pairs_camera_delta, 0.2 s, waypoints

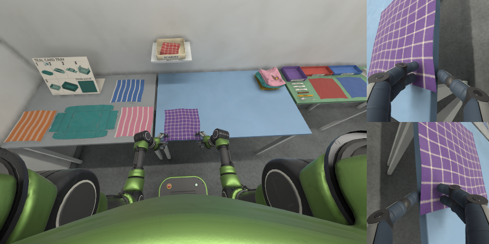R 107 123 970, -53 -13 84, -3 -99 -16, 32, tips 0 -24 145, 12 23 146, -12 28 147. L -128 132 964, 50 -14 85, 2 99 15, 32, tips 0 24 145, 12 -23 147, -12 -27 147. Base. Camera 1673, 0 -48 -88

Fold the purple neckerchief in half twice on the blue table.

R: position x=+1 y=+2 z=-1 rotation rx=+4.3 ry=+0.0 rz=+0.0 grip=-8 thumb thumb_x=+0 thumb_y=+5 thumb_z=-2 index index_x=+0 index_y=-4 index_z=-1 middle middle_x=+0 middle_y=-5 middle_z=-1 | L: position x=+0 y=+3 z=-2 rotation rx=+4.2 ry=-0.1 rz=-0.2 grip=-2 thumb thumb_x=+0 thumb_y=-1 thumb_z=+0 index index_x=+0 index_y=+2 index_z=+0 middle middle_x=+0 middle_y=+3 middle_z=-1 | base forward=+0 left=+0 turn_left=+0.0
